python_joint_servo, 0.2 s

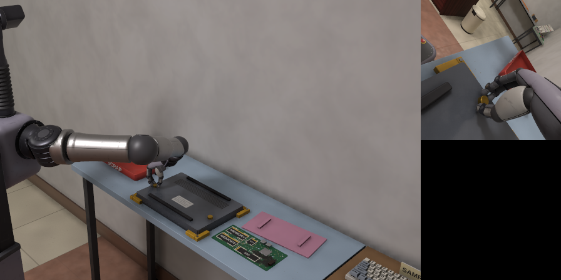R joints 110 73 48 93 135 58 94, 437 -269 44, 0 0 -100, 10 100 0, 13, tips 13 26 105, 20 51 106, 5 52 106, -8 36 47. Torso joints 742. Base. Camera -875 -1254 991, 78 45 -43, 51 -86 3
arm.servo_j([1.924, 1.268, 0.834, 1.632, 2.365, 1.009, 1.636])
arm.gripper.move(0.013)
arm.move_thumb(0.013, 0.026, 0.105)
arm.move_index(0.020, 0.051, 0.106)
arm.move_middle(0.005, 0.052, 0.106)
arm.move_ring(-0.008, 0.036, 0.047)
torso.move(0.742)
base.move(0.000, 0.000, 0.000)

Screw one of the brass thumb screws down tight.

arm.servo_j([1.832, 1.068, 0.887, 1.425, 2.431, 1.334, 1.174])
arm.gripper.move(0.020)
arm.move_thumb(0.013, 0.021, 0.105)
arm.move_index(0.020, 0.056, 0.106)
arm.move_middle(0.005, 0.057, 0.106)
arm.move_ring(-0.008, 0.036, 0.048)
